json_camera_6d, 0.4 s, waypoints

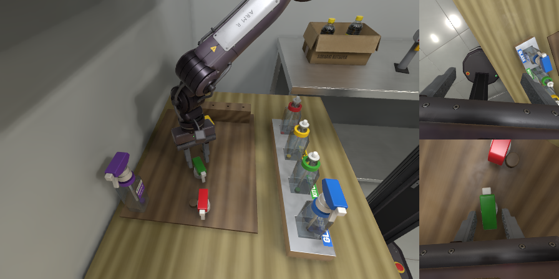R -35 64 628, 9 81 58, -92 28 -26, 42. L 366 84 157, 2 71 70, -74 -46 49, 110. Base. Camera 562, -2 -71 -70
{"right": {"position": [-0.035, 0.064, 0.628], "rotation": [0.375, 0.511, -0.773, -0.923, 0.283, -0.260], "gripper": 0.042}, "left": {"position": [0.366, 0.084, 0.157], "rotation": [-0.672, 0.533, -0.515, -0.740, -0.462, 0.488], "gripper": 0.110}, "base": [0.000, 0.000, 0.000]}

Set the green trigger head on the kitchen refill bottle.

{"right": {"position": [-0.034, 0.078, 0.642], "rotation": [0.370, 0.510, -0.776, -0.925, 0.281, -0.256], "gripper": 0.042}, "left": {"position": [0.366, 0.084, 0.157], "rotation": [-0.672, 0.532, -0.516, -0.741, -0.463, 0.487], "gripper": 0.110}, "base": [0.000, 0.000, 0.001]}
